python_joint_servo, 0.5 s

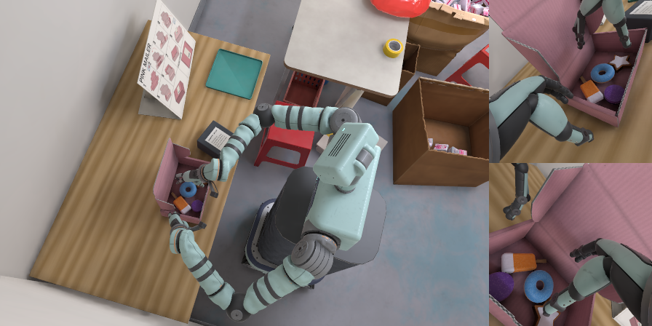R joints 73 16 -62 87 59 -98 98, 533 78 922, 6 1 -100, 98 19 6, 81, tips 13 -9 104, 18 87 105, 3 87 105. L joints 35 49 -18 102 95 -91 41, 501 225 911, -22 -22 -95, -90 43 11, 60, tips 13 -3 104, 17 -76 105, 3 -75 105. Torso joints 255. Base. Camera 303 481 2380, 4 -36 -93, -94 -32 8
right.servo_j([1.267, 0.281, -1.076, 1.510, 1.023, -1.718, 1.706])
right.gripper.move(0.081)
right.move_thumb(0.013, -0.009, 0.104)
right.move_index(0.018, 0.087, 0.105)
right.move_middle(0.003, 0.087, 0.105)
left.servo_j([0.610, 0.849, -0.307, 1.774, 1.651, -1.594, 0.714])
left.gripper.move(0.060)
left.move_thumb(0.013, -0.003, 0.104)
left.move_index(0.017, -0.076, 0.105)
left.move_middle(0.003, -0.075, 0.105)
torso.move(0.255)
base.move(0.000, 0.000, 0.000)

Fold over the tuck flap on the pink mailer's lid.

right.servo_j([1.261, 0.235, -1.110, 1.465, 0.937, -1.657, 1.699])
right.gripper.move(0.080)
right.move_thumb(0.013, -0.008, 0.105)
right.move_middle(0.003, 0.088, 0.106)
left.servo_j([0.575, 0.846, -0.315, 1.829, 1.585, -1.572, 0.798])
left.gripper.move(0.061)
